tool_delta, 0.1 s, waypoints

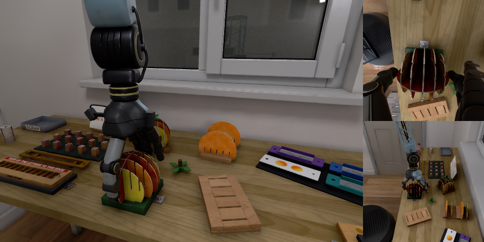R -116 277 412, 2 100 -3, 30 2 95, 124, tips 0 -76 175, 30 105 172, 0 72 178, -30 95 176. Camera 344, 0 34 94, 100 0 0

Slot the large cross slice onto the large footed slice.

R500500498499499500501t500499500i500501499m500501500r500500500
